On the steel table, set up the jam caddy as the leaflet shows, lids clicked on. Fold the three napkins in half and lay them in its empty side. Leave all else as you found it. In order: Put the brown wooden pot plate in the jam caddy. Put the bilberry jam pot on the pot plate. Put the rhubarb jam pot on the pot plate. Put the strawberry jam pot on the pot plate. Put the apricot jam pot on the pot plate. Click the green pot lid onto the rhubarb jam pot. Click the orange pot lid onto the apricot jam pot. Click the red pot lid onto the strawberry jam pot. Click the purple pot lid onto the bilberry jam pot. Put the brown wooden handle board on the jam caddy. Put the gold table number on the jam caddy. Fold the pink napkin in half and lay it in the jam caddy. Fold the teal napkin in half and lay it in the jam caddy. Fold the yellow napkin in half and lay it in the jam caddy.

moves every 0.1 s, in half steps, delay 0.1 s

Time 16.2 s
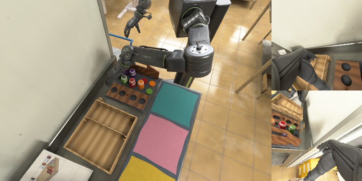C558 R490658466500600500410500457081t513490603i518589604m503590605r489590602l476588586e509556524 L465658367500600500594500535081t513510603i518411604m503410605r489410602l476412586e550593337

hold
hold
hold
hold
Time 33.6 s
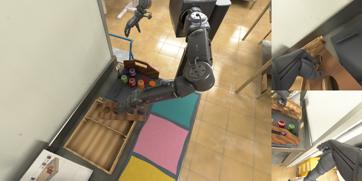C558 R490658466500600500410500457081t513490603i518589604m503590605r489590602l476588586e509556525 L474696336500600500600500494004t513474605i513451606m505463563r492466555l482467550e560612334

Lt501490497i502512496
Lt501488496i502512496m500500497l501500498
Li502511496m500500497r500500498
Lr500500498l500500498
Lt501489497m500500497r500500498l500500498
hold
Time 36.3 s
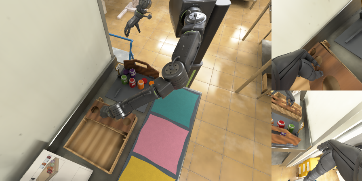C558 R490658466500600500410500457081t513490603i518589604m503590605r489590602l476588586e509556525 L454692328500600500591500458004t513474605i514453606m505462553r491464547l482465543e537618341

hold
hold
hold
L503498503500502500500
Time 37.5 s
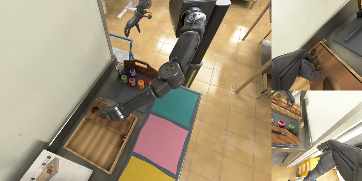C558 R490658466500600500410500457081t513490603i518589604m503590605r489590602l476588586e509556525 L453694327500600500589500454004t513474605i514453606m505462553r491464547l482465543e535621343

L503500503500502500500
hold
hold
L501498502
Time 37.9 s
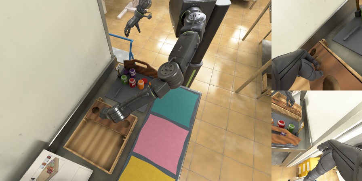C558 R490658466500600500410500457081t513490603i518589604m503590605r489590602l476588586e509556525 L454695327500600500588500453004t513474605i514453606m505462553r491464547l482465543e534621343

hold
hold
hold
L503496505
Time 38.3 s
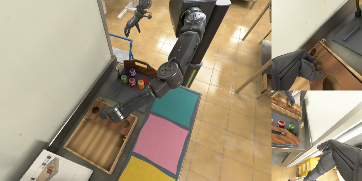C558 R490658466500600500410500457081t513490603i518589604m503590605r489590602l476588586e509556525 L453695327500600500588500453004t513474605i514453606m505462553r491464547l482465543e534622344

Lt501488496i502510497
L503500505
L503502505
L503504505
L503506505i501513495
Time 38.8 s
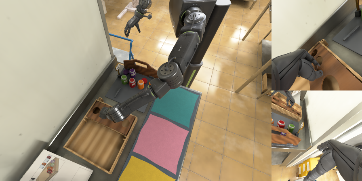C558 R490658466500600500410500457081t513490603i518589604m503590605r489590602l476588586e509556525 L453696328500600500588500453004t514473604i515451606m505462553r491464547l482465543e534622344

L503508505
L503508503
L503506503
L504506501e496518505
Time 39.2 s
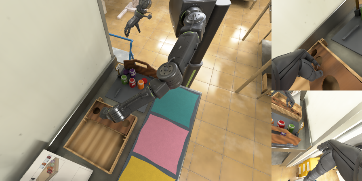C558 R490658466500600500410500457081t513490603i518589604m503590605r489590602l476588586e509556525 L453698328500600500588500453004t513473604i514452606m505462553r491464547l482465543e533623344

L503506503i502511496
L503508503
L503506503
L501504502
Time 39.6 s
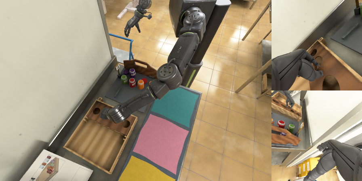C558 R490658466500600500410500457081t513490603i518589604m503590605r489590602l476588586e509556525 L453699328500600500588500453004t514473604i515452606m505462553r491464547l482465543e533625345

L501502502
hold
L503500503
L503498503
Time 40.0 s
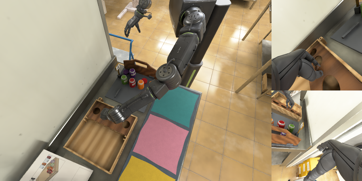C558 R490658466500600500410500457081t513490603i518589604m503590605r489590602l476588586e509556525 L453700328500600500588500453004t514474604i515452606m505462553r491464547l482465543e533626345

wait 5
L503496505
hold
L503496503
hold
hold
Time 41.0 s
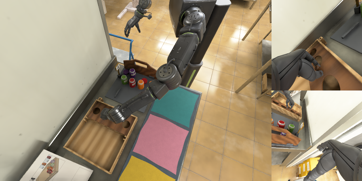C558 R490658466500600500410500457081t513490603i518589604m503590605r489590602l476588586e509556525 L453700328500600500588500453004t514474604i515452606m505462553r491464547l482465543e533626345

hold
L503498503
L503500503
L501502502
Lt502489497i500511496
L501500502
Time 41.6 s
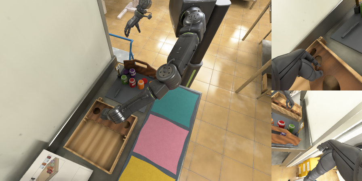C558 R490658466500600500410500457081t513490603i518589604m503590605r489590602l476588586e509556525 L453701328500600500588500453004t514474604i515452606m505462553r491464547l482465543e533626345

L503500503
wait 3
Lt501494498i501505498
L503496503t500501500i500501500
Li500499500
Lt500502500i500499500
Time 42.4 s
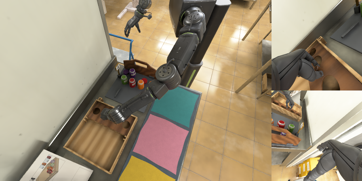C558 R490658466500600500410500457081t513490603i518589604m503590605r489590602l476588586e509556524 L453701328500600500588500453006t513475604i513451606m505462553r491464547l482465543e533626345

Lt500502500i500498500
Lt500503500i499497500
Lt500507500i499490499m500501503r500500501l500500501
Lt500504500i500492499r500502505l500502505
Lt500501500m500501506l500501504
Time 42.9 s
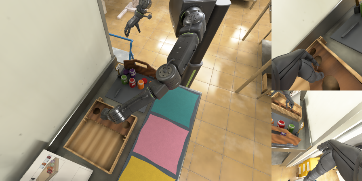C558 R490658466500600500410500457081t513490603i518589604m503590605r489590602l476588586e509556524 L454701328500600500588500453015t513481604i513443605m506463555r491465549l482466544e533626345

Li500498500m500500504r500501503l500501502
Lm500500505r500500502l501501502
Lt499500500m500500504r500500502l501501502
L501490502t499501500i500499500
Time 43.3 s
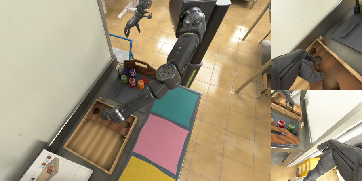C558 R490658466500600500410500457081t513490603i518589604m503590605r489590602l476588586e509556524 L453701328500600500588500453015t513480604i513441605m506463561r492466553l482467548e533626345

L501476502r500500502l500500502
L501458502t500504500i500497500r500500502
L503440503t500503500
L505428506t500505500i500495500
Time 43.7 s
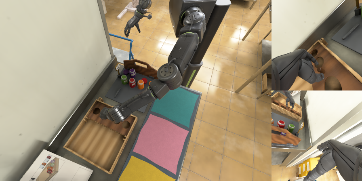C558 R490658466500600500410500457081t513490603i518589604m503590605r489590602l476588586e509556524 L453695328500600500588500453019t513483604i513438605m506463562r492466555l482468550e535623343

L507424510t500504500
L513430527500502500500t500505500i500496500
L522442548t500504500i500497500
L531458572t500504500i500496500
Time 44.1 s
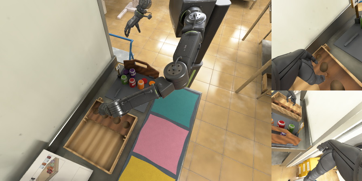C558 R490658466500600500410500457081t513490603i518589604m503590605r489590602l476588586e509556525 L455684331500600500588500453026t512488604i513434605m506463562r492466555l482467550e541616339

L538476590500502500500t500504500i500496500e554470478
L542488600t500504500i500496500
L543494604t500504500i500496500
L545496605t500504500i500496500
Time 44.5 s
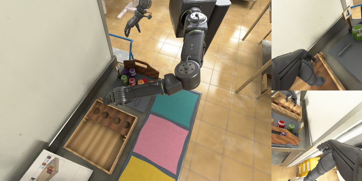C558 R490658466500600500410500457081t513490603i518589604m503590605r489590602l476588586e509556525 L461681347500600499588500452033t512492604i513429605m506463562r492466555l482467550e550612336

L545496605502502501500t500504500i500496500
L545496605t500505500i500496500
L543496604i500496500
L543496604501502498500t500505500i500496500
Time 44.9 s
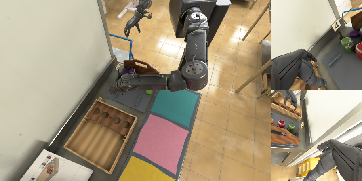C558 R490658466500600500410500457081t513490603i518589604m503590605r489590602l476588586e509556525 L468681364499600499587500451041t512497605i513424605m506463562r492466555l482467550e556611335

L543496604i500496500
L544496606502502501500t500505500i500495500
L544496606502502501500
L543494604t500505500i500496500
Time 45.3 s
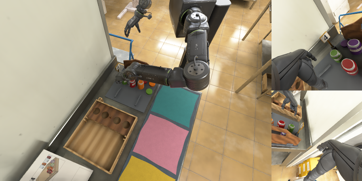C558 R490658466500600500410500457081t513490603i518589604m503590605r489590602l476588586e509556524 L474680379500600499587500451048t512502605i513419605m506463562r492466555l482467550e556612334

L543494604e474498505
L541500601500502500500t500505499i500496499
L539506603
L535514595t500504499i500497499
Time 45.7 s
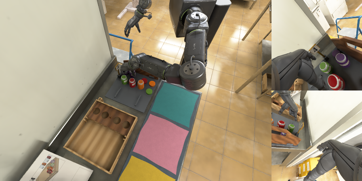C558 R490658466500600500410500457081t513490603i518589604m503590605r489590602l476588586e509556524 L482680399500600499586500450056t512507604i512415605m506463562r492466555l482467550e551612336

L530520584
L522520567i500496499
L517516551t501501500
L510510532502500501500
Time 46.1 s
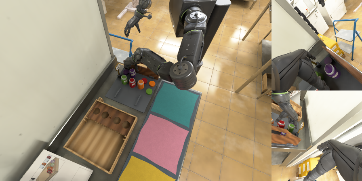C558 R490658466500600500410500457081t513490603i518589604m503590605r489590602l476588586e509556524 L486684411500600499586500450060t512510603i512412604m506463562r492466555l482467550e544616338

L507506519
hold
hold
hold
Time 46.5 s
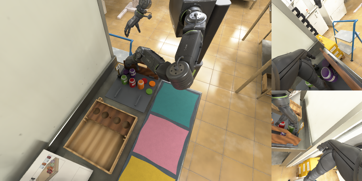C558 R490658466500600500410500457081t513490603i518589604m503590605r489590602l476588586e509556524 L487685413500600500586500450061t513511603i512411604m506463562r492466555l482467550e542617339

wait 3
L502500501
hold
L502502501
L502500501
hold
hold
Li501500500m500500501
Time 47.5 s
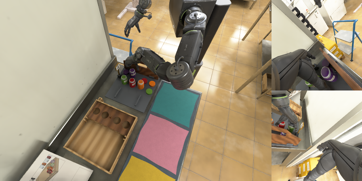C558 R490658466500600500410500457081t513490603i518589604m503590605r489590602l476588586e509556524 L487685413500600500586500450061t513511603i512411604m506463562r492466555l482467550e542617339

Li502500500m499499510
Li505499500m498490528
Li506499500m499465539
Li505500500m500453531
Lm501458515
